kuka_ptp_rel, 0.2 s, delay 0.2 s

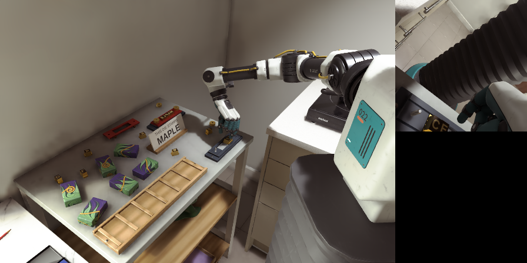R joints -10 69 75 101 -102 -153, 222 -549 922, 16 16 -97, -69 72 0, 20, tips 15 22 124, 15 71 125, 6 43 73, -10 41 64, -22 40 57. Torso joints 462. Base. Camera 438 468 1654, -8 -81 -58, -100 7 4

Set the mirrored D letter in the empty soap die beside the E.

PTP_REL {A1 0.71, A2 -0.06, A3 2.03, A4 1.05, A5 6.86, A6 15.44}
GRIP(19.2)
SET_ring({ring_x 0.0, ring_y -1.0, ring_z 0.8})
